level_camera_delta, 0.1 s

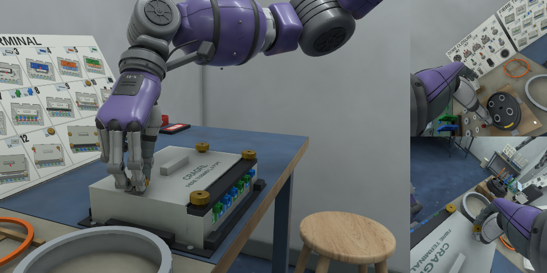R -88 171 444, 0 100 1, -26 1 -97, 16, tips 15 31 124, 24 62 126, 6 62 125, -10 41 62. L -211 -10 152, 0 100 0, 91 0 -42, 96, tips 15 12 123, 21 -106 124, 4 -106 125, -13 -107 122. Base. Camera 245, 0 25 97, 100 1 0

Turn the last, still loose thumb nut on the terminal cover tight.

R500500500499558501485t501512496i499493498m500496498r500500497 L500500500500500500500 B500500500
